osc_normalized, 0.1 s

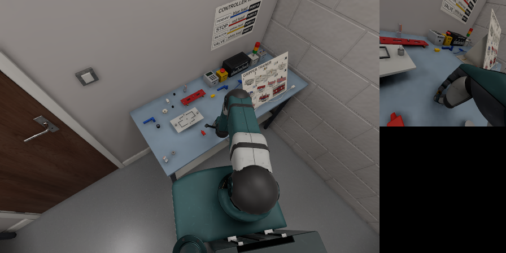R 585 -97 15, 23 25 -94, 80 -60 4, 2, tips 16 34 124, 16 58 125, 7 43 73. Base. Camera 5 163 1090, 48 -8 -87, -15 -99 0

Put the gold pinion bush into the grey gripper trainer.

[0.000, 0.003, 0.033, 0.000, 0.000, 0.000, 1.00, 0.000, 0.000, 0.000, 0.000, 0.000, 0.000, 0.000, 0.000, -0.013, 0.000, 0.000, 0.000]
